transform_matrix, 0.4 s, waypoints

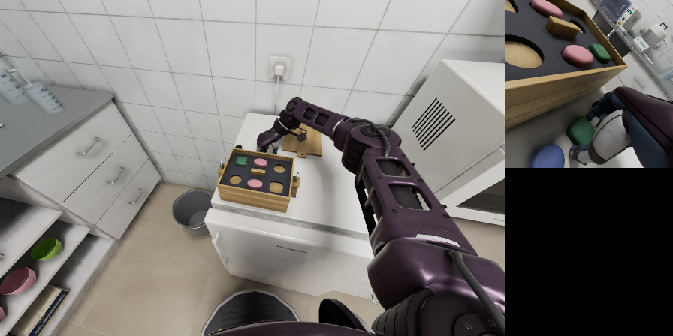R 584 -144 19, -1 0 -100, -3 100 0, 26, tips 13 12 105, 12 65 106, 5 36 62, -8 34 56, -18 32 50. Base. Camera 128 -15 514, 63 -11 -77, -17 -99 0
matrix: -1.000 -0.028 -0.006 0.584 -0.028 1.000 0.000 -0.144 0.005 0.000 -1.000 0.019; gripper: 0.026; thumb: 0.013 0.012 0.105; index: 0.012 0.065 0.106; middle: 0.005 0.036 0.062; ring: -0.008 0.034 0.056; little: -0.018 0.032 0.050
base: 0.000 0.000 0.000

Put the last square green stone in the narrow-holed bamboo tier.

matrix: -1.000 -0.027 -0.003 0.585 -0.027 1.000 0.000 -0.144 0.003 0.000 -1.000 0.016; gripper: 0.018; thumb: 0.013 0.017 0.105; index: 0.012 0.058 0.106; middle: 0.005 0.036 0.063
